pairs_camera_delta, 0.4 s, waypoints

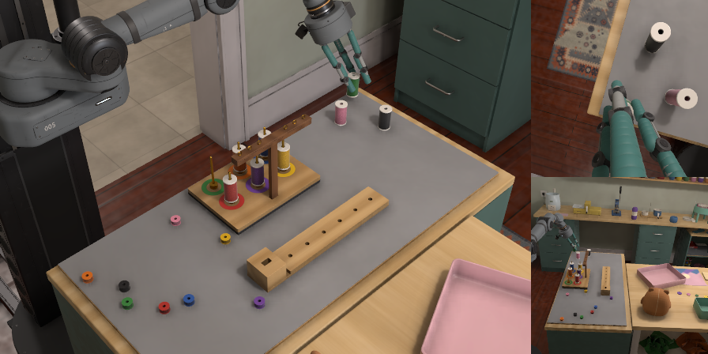R 226 -237 1840, 46 75 47, 12 47 -87, 33. Camera 1136, -2 -74 -67

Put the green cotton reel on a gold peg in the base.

position x=-105 y=+27 z=-120 rotation rx=+0.1 ry=+15.7 rz=+14.5 grip=-5
